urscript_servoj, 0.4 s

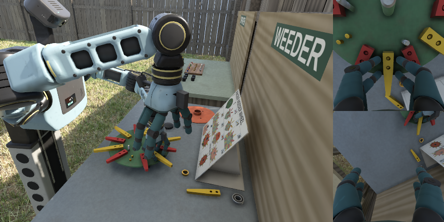R joints 135 43 -122 63 -62 105 144, 525 -358 359, 0 0 -100, 64 77 0, 112, tips 19 -66 131, 19 66 131, -19 66 131, -19 -66 131. L joints 77 -3 -82 67 -106 93 119, 475 -79 76, 0 0 -100, 64 77 0, 31, tips 19 23 131, 19 -24 131, -19 -23 131, -19 23 131. Torso joints 679. Base. Camera 547 -733 619, -5 89 -46, 100 7 3
servoj([2.3562, 0.7483, -2.1371, 1.1006, -1.0884, 1.8338, 2.5216]) # right
rq_move(0) # right
set_thumb([0.019, -0.066, 0.131]) # right
set_index([0.019, 0.066, 0.131]) # right
set_middle([-0.019, 0.066, 0.131]) # right
set_ring([-0.019, -0.066, 0.131]) # right
servoj([1.3435, -0.0481, -1.4292, 1.1746, -1.8421, 1.6210, 2.0783]) # left
rq_move(185) # left
set_thumb([0.019, 0.023, 0.131]) # left
set_index([0.019, -0.024, 0.131]) # left
set_middle([-0.019, -0.023, 0.131]) # left
set_ring([-0.019, 0.023, 0.131]) # left
set_torso([0.679])
set_base([0.000, 0.000, 0.0000])

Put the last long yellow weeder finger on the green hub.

servoj([1.3943, -0.0472, -1.3925, 1.1911, -1.8080, 1.6758, 2.0881]) # left
rq_move(183) # left
set_thumb([0.019, 0.024, 0.131]) # left
